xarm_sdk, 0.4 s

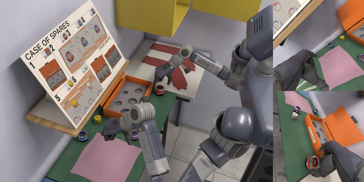R 465 -321 83, 8 -8 -99, 76 64 1, 47, tips 15 4 125, 15 89 125, 6 44 75, -10 41 66, -22 39 60. L 488 216 226, 0 0 -100, -100 0 0, 72, tips 15 12 123, 15 -106 124, 6 -44 74, -10 -40 66, -21 -39 60. Base. Camera 152 847 1132, 27 -69 -68, -93 -38 1
right.set_servo_cartesian([464.7, -321.2, 82.6, 179.3, 6.5, 130.0])
right.set_gripper_position(417)
right.move_thumb(15.3, 4.3, 124.5)
right.move_index(14.6, 89.4, 125.3)
right.move_middle(6.2, 43.5, 74.5)
right.move_ring(-10.1, 40.7, 66.3)
right.move_little(-21.6, 38.8, 60.0)
left.set_servo_cartesian([487.7, 216.2, 226.4, 179.9, 0.0, -90.0])
left.set_gripper_position(636)
left.move_thumb(15.1, 12.3, 123.0)
left.move_index(15.5, -105.5, 123.8)
left.move_middle(6.1, -43.6, 74.0)
left.move_ring(-9.7, -40.4, 66.5)
left.move_little(-20.9, -38.7, 60.0)
base.move(0.0, 0.0, 0.0)

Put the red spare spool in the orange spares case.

right.set_servo_cartesian([476.0, -333.0, 82.6, 179.9, 9.6, 139.5])
right.set_gripper_position(416)
right.move_thumb(14.3, 3.9, 124.3)
right.move_index(14.6, 89.6, 125.3)
right.move_middle(6.1, 43.6, 75.2)
right.move_ring(-10.1, 40.8, 66.3)
right.move_little(-21.1, 38.7, 60.3)
left.set_servo_cartesian([487.4, 216.4, 226.5, 179.9, 0.0, -90.0])
left.move_thumb(15.1, 12.0, 123.1)
left.move_index(15.7, -105.7, 124.2)
left.move_middle(6.1, -43.6, 73.9)
left.move_ring(-9.8, -40.5, 66.2)
left.move_little(-20.7, -38.7, 60.0)
base.move(0.0, -0.1, 0.0)
